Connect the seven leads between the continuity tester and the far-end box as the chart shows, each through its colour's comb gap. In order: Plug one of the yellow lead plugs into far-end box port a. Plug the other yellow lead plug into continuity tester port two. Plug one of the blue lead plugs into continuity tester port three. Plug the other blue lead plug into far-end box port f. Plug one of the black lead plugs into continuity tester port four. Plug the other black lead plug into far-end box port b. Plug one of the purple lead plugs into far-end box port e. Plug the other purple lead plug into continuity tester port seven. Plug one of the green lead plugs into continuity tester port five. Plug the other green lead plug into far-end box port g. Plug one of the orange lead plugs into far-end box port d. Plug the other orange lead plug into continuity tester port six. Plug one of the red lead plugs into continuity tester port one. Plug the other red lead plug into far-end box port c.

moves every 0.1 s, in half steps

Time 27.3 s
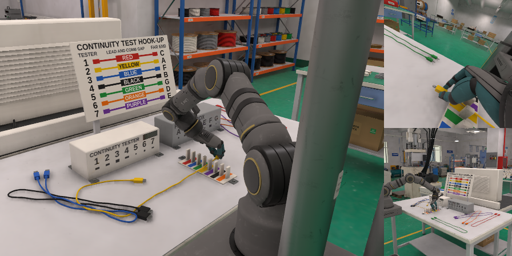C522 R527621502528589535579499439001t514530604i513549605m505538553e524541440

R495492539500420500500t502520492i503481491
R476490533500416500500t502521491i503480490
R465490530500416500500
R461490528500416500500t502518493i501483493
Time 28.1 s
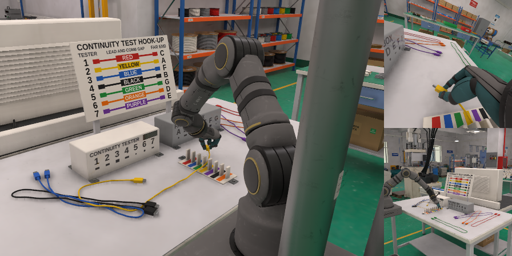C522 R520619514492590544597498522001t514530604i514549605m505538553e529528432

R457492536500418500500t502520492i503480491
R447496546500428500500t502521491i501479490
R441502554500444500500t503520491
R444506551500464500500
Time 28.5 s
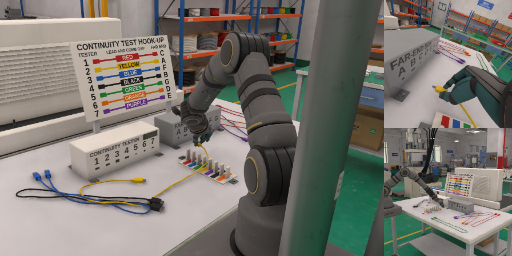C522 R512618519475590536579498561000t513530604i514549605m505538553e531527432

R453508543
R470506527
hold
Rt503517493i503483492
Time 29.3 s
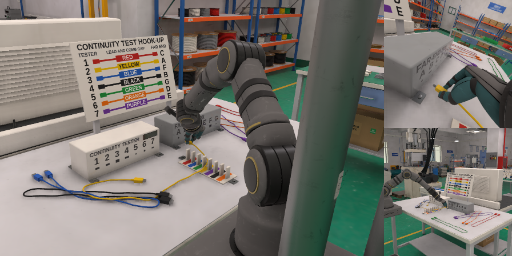C522 R504619526471590533572498569001t515530604i513549605m505538553e530531435

R493500507500494500500t500509497
R487500515499486501500
R478500523499480501500
R478498526499478501500
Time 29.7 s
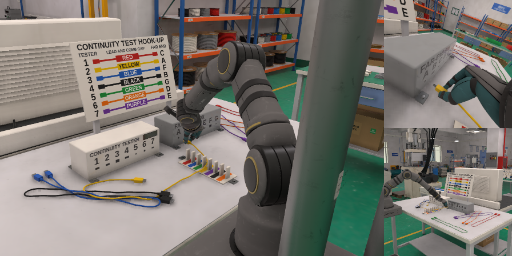C522 R503619527469590531569498572002t515530604i513549605m505538553e530532436

R481498523499482501500
R484498518
R488498514
R490500509
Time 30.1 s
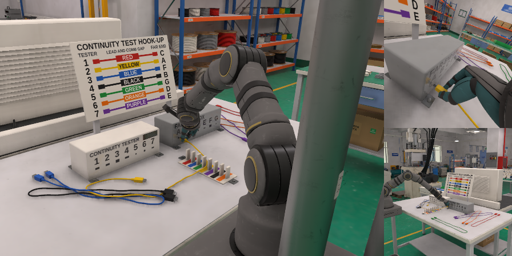C522 R500619530466590528562499578002t515530604i513549605m505538553e531534438

hold
hold
Rt501510497i502489496
Rt501512496i502487495
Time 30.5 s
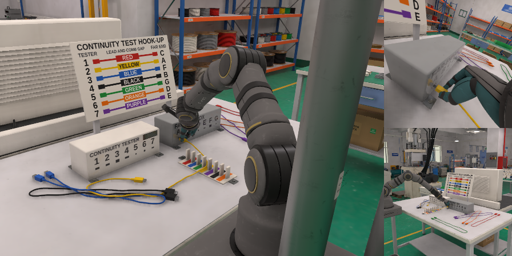C522 R499619531466590528562499578002t514529604i513549605m505538553e531535438

Rt501515495i503485494
Rt501517494i503483493
R497500503t503524489i505477488
R493500504500502500500t503525488i505475486
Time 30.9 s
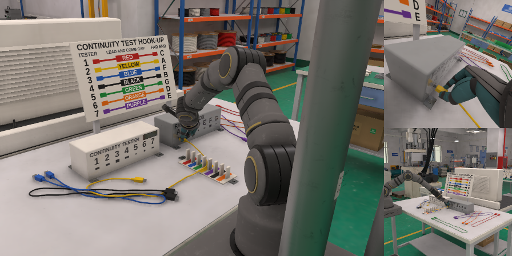C522 R499619531466590528562499578001t514530604i513549605m505538553e531535438

R490500504500504500500t503526488i505474486
R486500505
R484500506500504500500i505475487
R483500505
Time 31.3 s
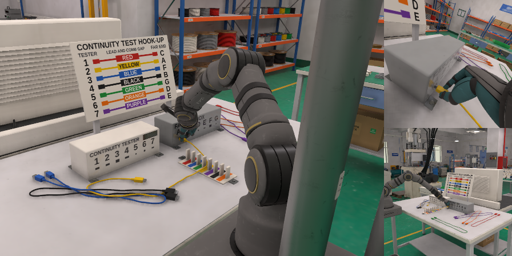C522 R499619531467590528564499577000t513530604i514548605m505538553e530536439

R480502505
R478502506
R477502507
R478500509
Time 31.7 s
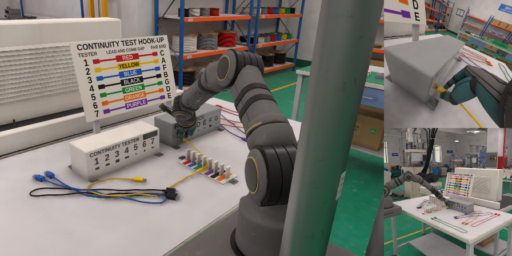C522 R498619532468590529565499576000t511531604i513549605m505538553e530537439

R477502510
R478502512t508525488
R480502510
R483502508
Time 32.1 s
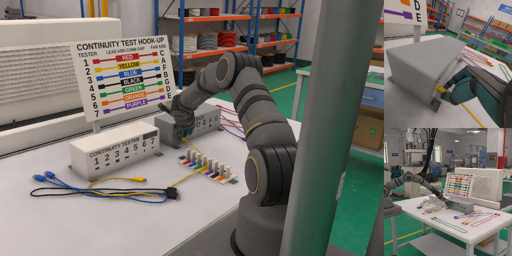C522 R497619533468590529565499576000t510531604i513549605m505538553e529538440

hold
Rt506526488
hold
hold
R493504501t506520492i504480491
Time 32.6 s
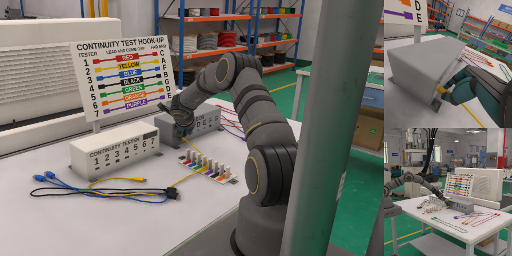C522 R496619533468590529565499576000t508531604i513549605m505538553e529539440

R502502496500496500500t502507498i501493498
R509502492500494500500t500499500i500501500
R515502489500494500500t500498500
R516498491t500498500i500501500
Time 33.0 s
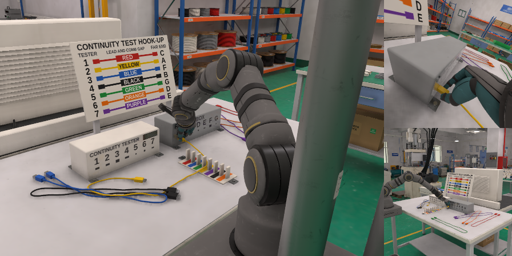C522 R497619532467590528563499578004t508529604i513552606m505538553e530537439

R515492492t500498500i500501500
R510482493500498500500t501494500i500505500m500500501
R510472493t503494500i500504500m500500502
R513452488500500500500m500499506
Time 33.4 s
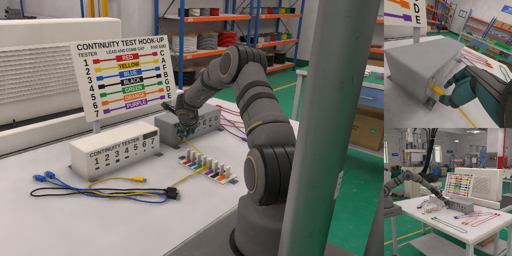C522 R499616531467590528562499578011t510523604i513555606m505538554e531534438

R516434479500504500500t503498501m500499504
R510426464497518497500m500499506
R501430448496534496500
R484450438492554494500m500500504
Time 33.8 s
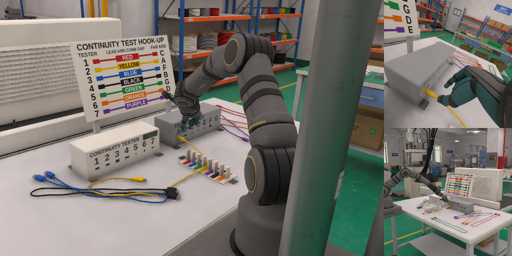C522 R501606526471591530570499571012t512522605i513556606m505536561e533527433

R469470431490568492500
R459488429488576492500
R454498426486580494500
R455500424486582494500
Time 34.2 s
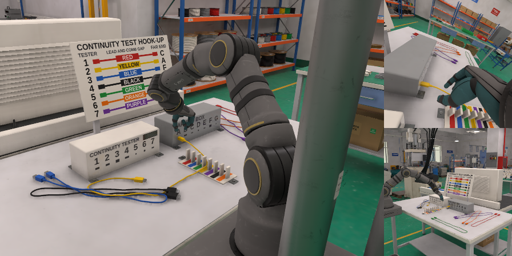C522 R496603515486593533592500539012t512522605i513556606m505536562e525528431

R455502422485584495500
R460502415486584497500
R464502408485584498500
R473502400486584499500
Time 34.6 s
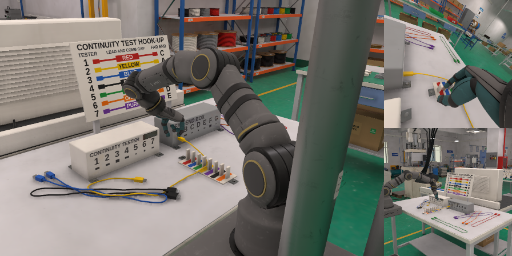C522 R490603502501596529600500495012t512522605i513556606m505536562e516536433

R479502394484584501500
R486502393484582504500
R492502396486582505500
R494502402487582507500
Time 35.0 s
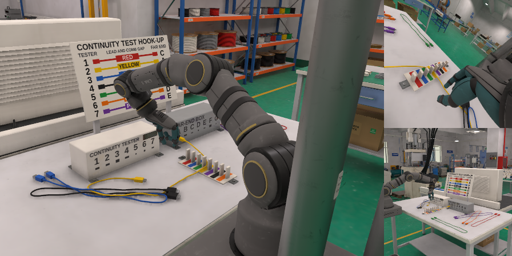C522 R488604485510598519588500453012t512522605i513556606m505536562e513539433

R496502409487584507500
R488500416487584509500
R478500423488584511500e536498519
R465500432490584512500e544506527
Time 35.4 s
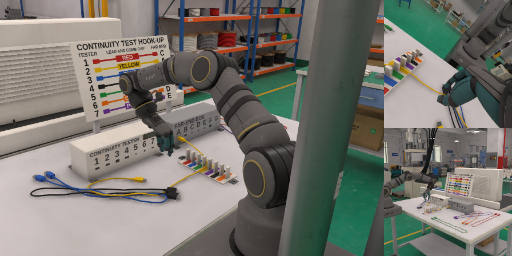C522 R487604473511599510564501423012t512522605i513556606m505536562e516538434

R453502440491584514500e548514532
R440500452492584512500e547524533
R428500463494584514500e544530533
R421500472497580514500e537532531
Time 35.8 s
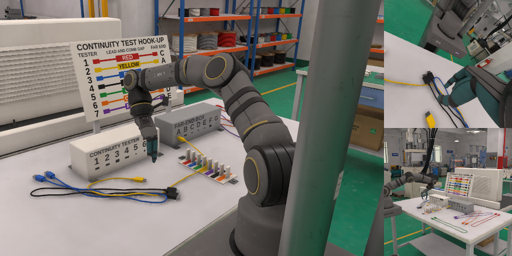C522 R478604465507600503525501403012t512522605i513556606m505536562e523540439

R422500480497572514500e531530525
R433500486498558513500e526526520
R451500491500544508500e521522516
R470500497
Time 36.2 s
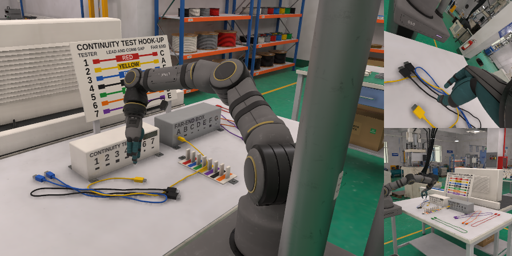C522 R466604462501600500489501401012t512522605i513556606m505536562e527544442

R486500499500514503500
R494500500
hold
hold
hold
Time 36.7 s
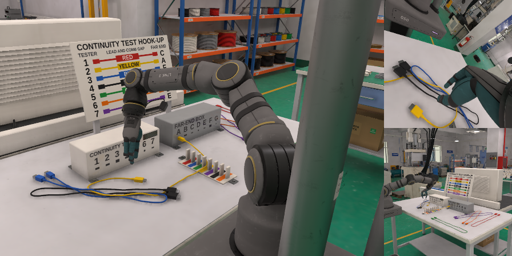C522 R465604462501600500485500401012t512522605i513556606m505536562e528545443

B503497500
B511491499
B519484497
B521482497
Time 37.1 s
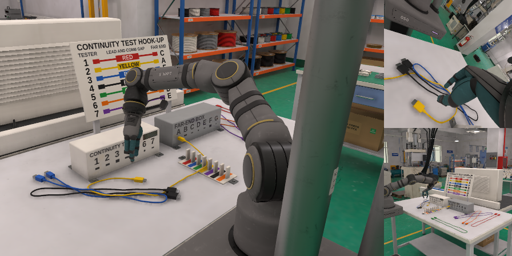C522 R465604466500600501485501401012t512522605i513556606m505536562e528545448

B514488498
hold
hold
hold
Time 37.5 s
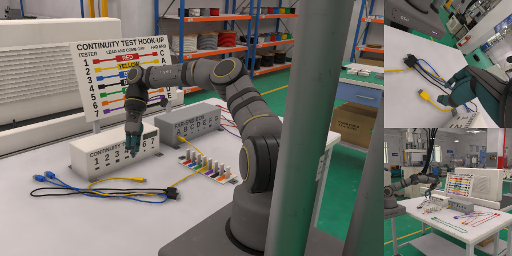C522 R465604471500600500484500401012t512522605i513556606m505536562e528545452

hold
R501516501i499501500
R504534499t500499500i499502500e511524512
R507560499i500502500e519544521
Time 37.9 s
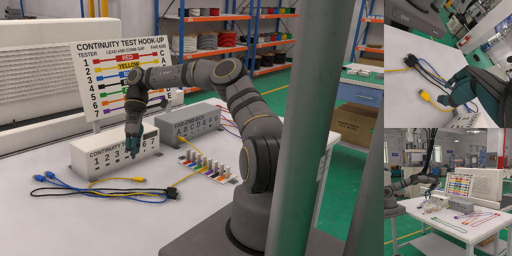C522 R465606471500600500484500401012t512522605i512557606m505536562e528546453

R509576498500502500500e526560525
R509586498e527568524
R507584499e520566519
R504570499e511556515
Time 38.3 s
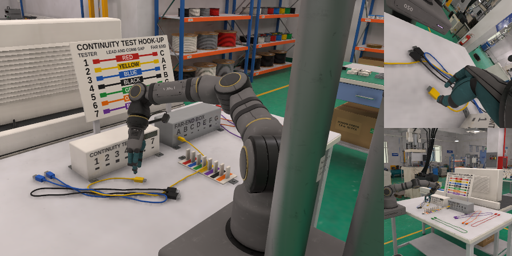C522 R466619471501600500484500401014t512521605i513558606m505536562e531556457

R503554500
R501532499
hold
hold
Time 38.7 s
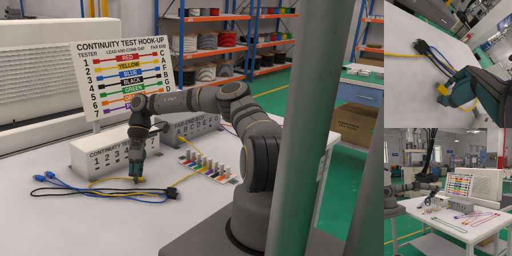C522 R466625471500600500484500401014t512521605i513558606m505536562e532561458

hold
Rt501505500i500497500
Rt501507500i500494500
hold
Rt500506500i500493500
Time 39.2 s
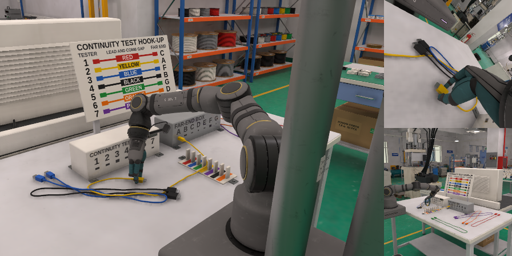C522 R466625471500600500484500401007t513526605i513555606m505536562e532561458

Ri501493500
Rt500506498i501494498
Rt501513495i502487495m500500498
Rt502519492i503481492m500500497
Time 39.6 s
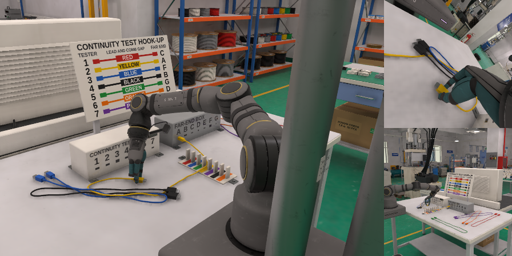C522 R466625471500600500484500401005t513527605i513553606m505536562e532561458

Rt502520492i504480492
Rm500500497
hold
Rm500500497
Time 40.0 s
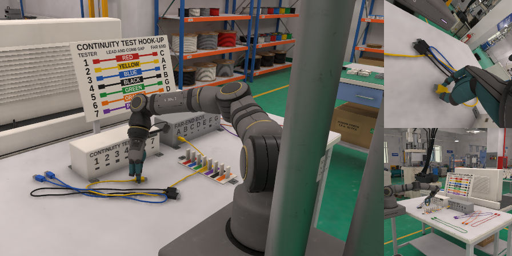C522 R466625471500600500484500401002t510530604i520551606m506537558e532561458

Rt506518493i497480491
hold
Rt509518493m500500498
Ri503482493m500500498
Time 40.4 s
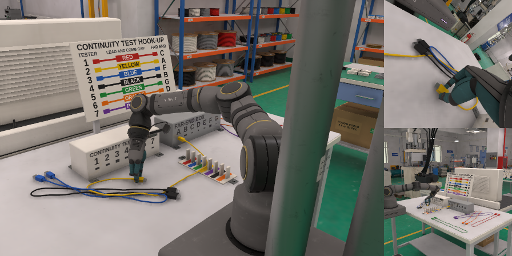C522 R466626471500600500484500401004t513528604i513551605m506537556e532561458

hold
R501498501t501520492m500501498
R508488500500496500500
R517480501499486501500
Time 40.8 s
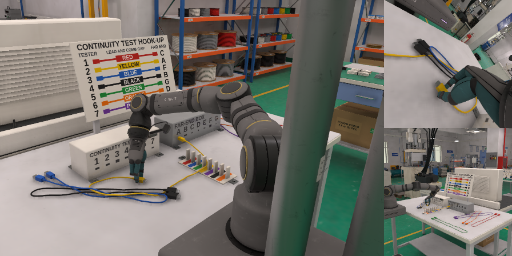C522 R467625471500600500484500401004t517528604i513551605m506537554e532561458

R528480498499468501500
R536486497500450500500
R540494496500438500500
R543496496500430500500
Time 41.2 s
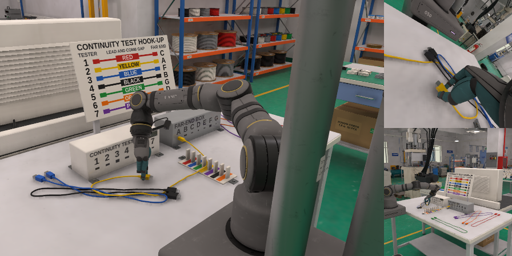C522 R471623471500600500501500400004t516528604i513552605m506538553e532559457

R545498496500428500500t499520493
R545498496500426500500
R545500496500428500500
R540504496499438499500
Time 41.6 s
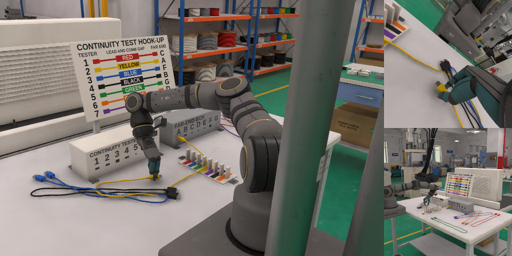C522 R478623470499600500539500408004t515528605i513552605m506538553e532557457

R533512497500456497500
R523516498500474497500
hold
R507506499500496500500
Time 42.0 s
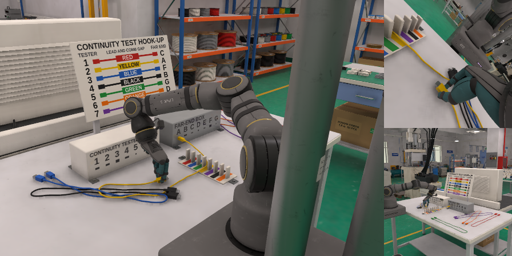C522 R483624470500600500560500420004t515528605i513552605m506538553e532557457

R503502500
Rt499519492i504481492
hold
hold
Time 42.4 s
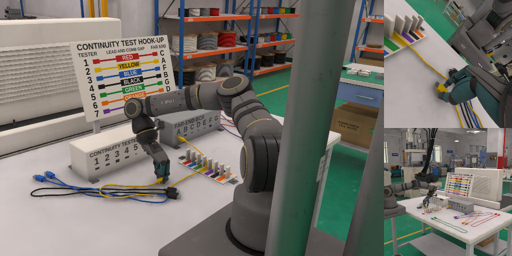C522 R483625470500600500560500420004t513528604i518552606m506538553e533557457

hold
Rt505519493i497481492
Rt508518494
hold
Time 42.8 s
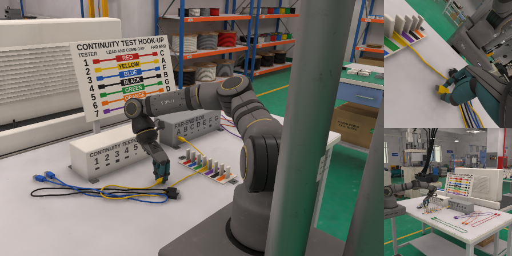C522 R483625470500600500560500420004t509529604i514552606m506538553e533557457

hold
hold
Rt502515495i502486495
Rt500505499i501495499
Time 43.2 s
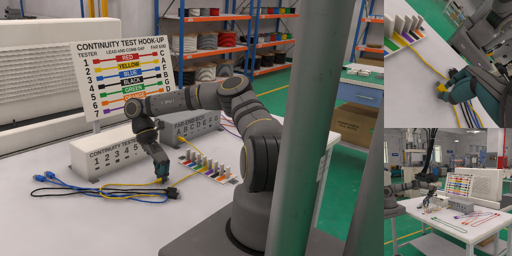C522 R483625470500600500560500420004t515528605i513552605m506538553e533557457

Rt498499500i500501500
Rt498499500i500501500
Rt499498500i500502500
Rt499498500i500502500
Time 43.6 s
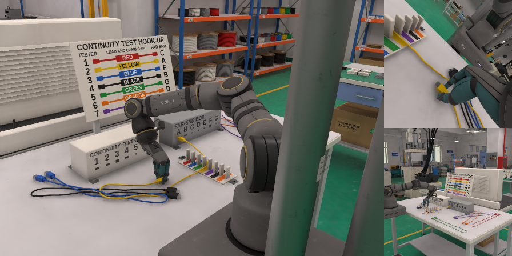C522 R483625470500600500560500420008t514526605i513554606m506538553e533557457

Rt499494499i500505499m500500501
Rm500500503
Ri500502500m500500505
Rt500499500m500500505
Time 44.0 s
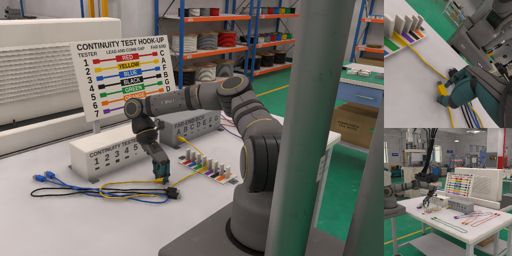C522 R483625470500600500560500420015t513520604i513558605m506537556e533557457

R500498500m500500505
R500494500m500500502
R500486500m500500502
R500474500
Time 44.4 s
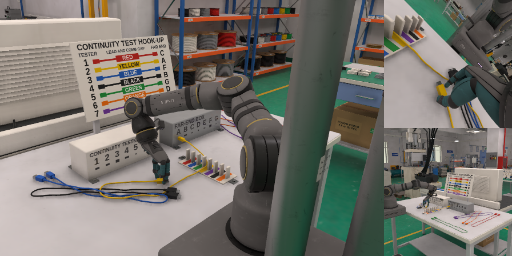C522 R483624470500600500560500420015t513520605i513558606m506537560e533557457

R500460500
R499448499503500497500m500500501
R497442497506500495500
R490450492511500485500
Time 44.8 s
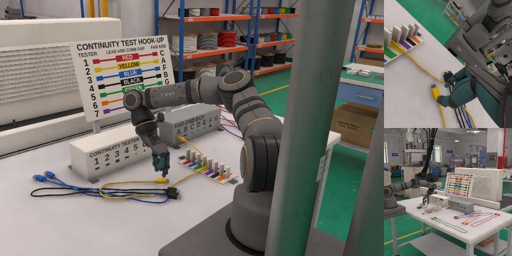C522 R483618469501600501560500420015t513520605i513558606m506537561e533553456

R484464488517500477500m500500501
R477482483526500466500
R473492479531500460500e422484474
R473498479531500460500e421492472
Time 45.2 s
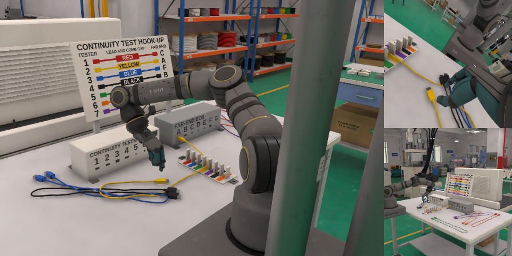C522 R481613467516598512560500420015t513520605i513558606m506537562e525550453

R475500482527500464500e426494470
R481500485521500473500e440496473
R486500491515500481500e454494477
R492500494509500489500
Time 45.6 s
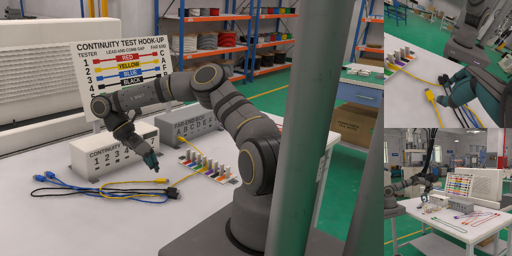C522 R478613465532591524560500420015t513520605i513558606m506537562e515549449

hold
hold
hold
R501500504500510500500
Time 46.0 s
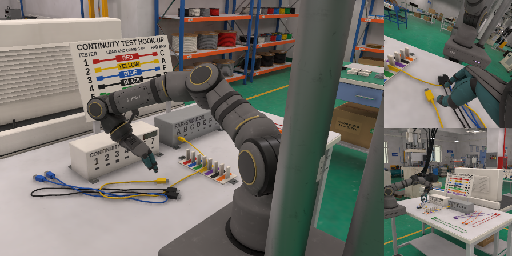C522 R477613465534590526560500420015t513520605i513558606m506537562e513549448

R502500509500522500500
R505500514500540500500
R506498519500554500500
R509498522500562500500
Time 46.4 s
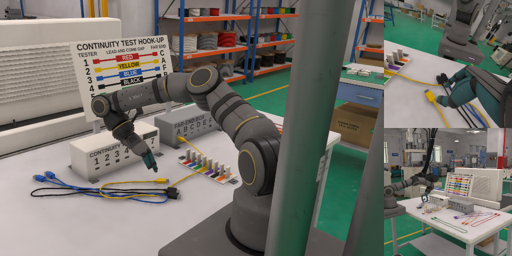C522 R478613466538590520546500411015t513520605i513558606m506537562e514550449

R509500522500564500500
R508500517500554500500
R505500514500542500500
R504498510500526500500
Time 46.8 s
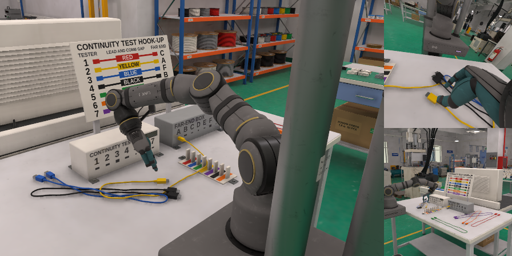C522 R479613469543590508517500401015t513520605i513558606m506537562e516553451

R503498506
hold
hold
hold
R506514500
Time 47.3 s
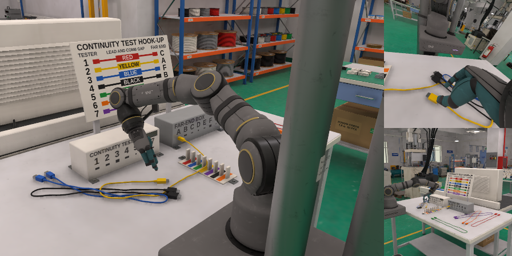C522 R479613469543590505511500401015t513520605i513558606m506537562e517553451

R513530502
R521552502
R524564502
R518562502
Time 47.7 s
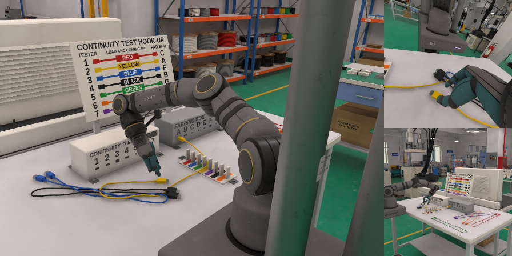C522 R482619470543590505511500401015t513520605i513558606m506537562e518555453

R511550500
hold
R503514500
hold
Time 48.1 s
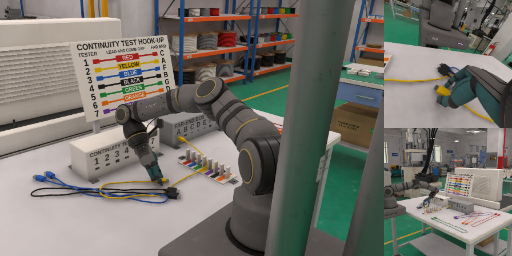C522 R483626470543590505511500401015t513520605i513558605m506537562e518558453

R500502500
Rt499500500
hold
Rt499505500i500495500
hold
Rt499505500i500494500
Rt499505500i500494500
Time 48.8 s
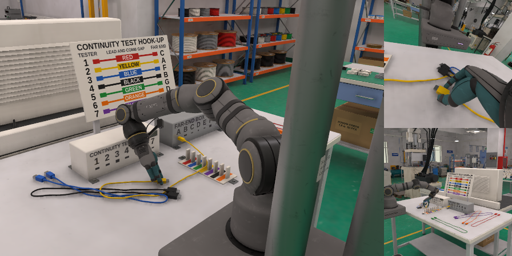C522 R483626470543590505511500401009t513524605i513554606m506537562e518558453

Rt499505500i500494500
Ri500493500
Rt500507498i501491497
Rt501514495i503485494m500500497
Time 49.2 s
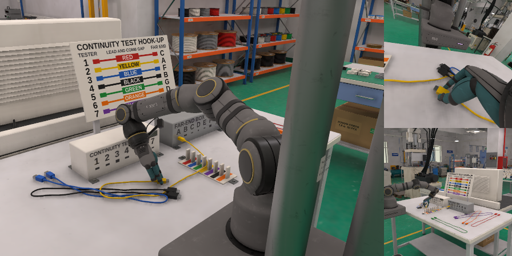C522 R483625470543590505511500401007t513525605i513552607m506537562e518558453

Rt502520492i504480491
hold
Rt502521493i503480492m500500497
hold
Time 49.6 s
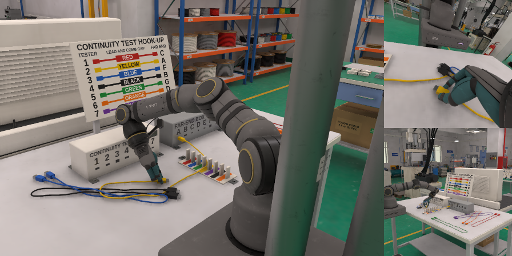C522 R483626470543590505511500401005t513526604i513550606m506537559e518558453

hold
Rm500500497
hold
hold
R500484500m500500498
